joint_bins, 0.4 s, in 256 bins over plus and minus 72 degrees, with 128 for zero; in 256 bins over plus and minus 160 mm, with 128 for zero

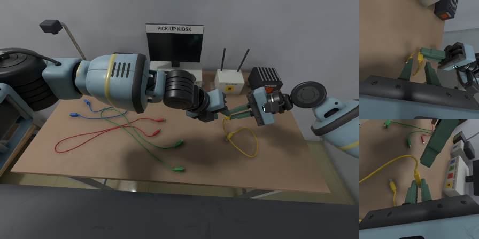R joints 70 52 -47 105 98 -62 73, 505 -167 106, 13 75 -65, 58 48 66, 11. L joints 114 17 -99 105 65 -40 -84, 480 -118 137, 24 -66 -71, -13 -75 65, 32. Torso joints 403. Base. Head 3 55. Camera 187 4 517, 57 3 -82, 5 -100 0

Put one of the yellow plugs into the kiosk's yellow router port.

128 128 128 128 128 128 128 1 128 127 128 127 127 127 129 55 128 128 128 128 128 128
